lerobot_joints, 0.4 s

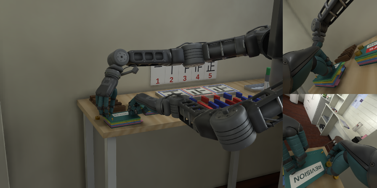R joints 70 25 -65 57 90 -64 -42, 693 -120 43, 1 1 -100, 44 90 1, 27, tips 15 26 125, 24 68 125, 7 68 125, -10 40 66. L joints 62 19 -91 94 -19 -46 90, 594 -129 37, 58 -35 -74, -63 38 -67, 0, tips 15 -48 122, 25 -50 126, 7 -51 126, -10 -41 62. Torso joints 204. Base. Camera 578 1203 541, -1 -95 -30, -100 1 2
{"right_j1.pos": 70.5, "right_j2.pos": 24.8, "right_j3.pos": -65.2, "right_j4.pos": 56.8, "right_j5.pos": 90.4, "right_j6.pos": -63.5, "right_j7.pos": -41.6, "right_grip.pos": 28, "right_thumb_x.pos": 15.0, "right_thumb_y.pos": 26.0, "right_thumb_z.pos": 124.8, "right_index_x.pos": 24.1, "right_index_y.pos": 67.8, "right_index_z.pos": 125.3, "right_middle_x.pos": 6.5, "right_middle_y.pos": 67.7, "right_middle_z.pos": 125.4, "right_ring_x.pos": -9.9, "right_ring_y.pos": 40.4, "right_ring_z.pos": 65.6, "left_j1.pos": 62.3, "left_j2.pos": 18.9, "left_j3.pos": -90.9, "left_j4.pos": 94.4, "left_j5.pos": -19.4, "left_j6.pos": -45.8, "left_j7.pos": 90.0, "left_grip.pos": 0, "left_thumb_x.pos": 15.5, "left_thumb_y.pos": -48.4, "left_thumb_z.pos": 122.2, "left_index_x.pos": 24.8, "left_index_y.pos": -50.2, "left_index_z.pos": 125.7, "left_middle_x.pos": 6.6, "left_middle_y.pos": -50.6, "left_middle_z.pos": 126.3, "left_ring_x.pos": -9.8, "left_ring_y.pos": -41.0, "left_ring_z.pos": 62.1, "t1.pos": 204.5, "forward.pos": 0.0, "left.pos": 0.0, "turn_left.pos": 0.0}

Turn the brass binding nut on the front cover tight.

{"right_j1.pos": 71.6, "right_j2.pos": 20.7, "right_j3.pos": -63.3, "right_j4.pos": 48.4, "right_j5.pos": 94.8, "right_j6.pos": -69.8, "right_j7.pos": -57.1, "right_grip.pos": 27, "right_thumb_x.pos": 15.0, "right_thumb_y.pos": 26.6, "right_thumb_z.pos": 124.3, "right_index_x.pos": 23.4, "right_index_y.pos": 67.4, "right_index_z.pos": 125.9, "right_middle_x.pos": 6.5, "right_middle_y.pos": 67.5, "right_middle_z.pos": 125.5, "right_ring_x.pos": -9.9, "right_ring_y.pos": 40.5, "right_ring_z.pos": 65.2, "left_j1.pos": 62.1, "left_j2.pos": 18.9, "left_j3.pos": -91.1, "left_j4.pos": 94.1, "left_j5.pos": -19.2, "left_j6.pos": -45.8, "left_j7.pos": 90.0, "left_grip.pos": 0, "left_thumb_x.pos": 15.5, "left_thumb_y.pos": -48.9, "left_thumb_z.pos": 122.1, "left_index_x.pos": 22.1, "left_index_y.pos": -43.1, "left_index_z.pos": 123.4, "left_middle_x.pos": 6.3, "left_middle_y.pos": -44.9, "left_middle_z.pos": 123.9, "left_ring_x.pos": -9.8, "left_ring_y.pos": -41.0, "left_ring_z.pos": 62.2, "t1.pos": 204.1, "forward.pos": 0.1, "left.pos": -0.2, "turn_left.pos": 0.0}
